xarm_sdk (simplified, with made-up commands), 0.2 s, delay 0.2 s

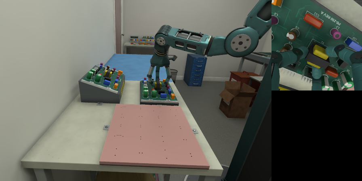R 288 -386 828, 0 1 -100, 43 90 1, 36, tips 0 -26 152, 23 13 152, -23 13 153. Base. Camera 696 234 1100, -38 -83 -40, -91 41 3
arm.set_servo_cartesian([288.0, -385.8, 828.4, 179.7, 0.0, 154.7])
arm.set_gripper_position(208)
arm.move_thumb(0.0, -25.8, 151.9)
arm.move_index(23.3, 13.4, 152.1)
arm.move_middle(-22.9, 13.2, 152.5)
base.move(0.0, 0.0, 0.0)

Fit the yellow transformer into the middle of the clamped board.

arm.set_servo_cartesian([288.3, -385.5, 827.1, 179.8, 0.5, 155.2])
arm.set_gripper_position(122)
arm.move_thumb(0.0, -19.6, 149.8)
arm.move_index(12.3, 8.4, 148.0)
arm.move_middle(-10.9, 7.2, 147.6)
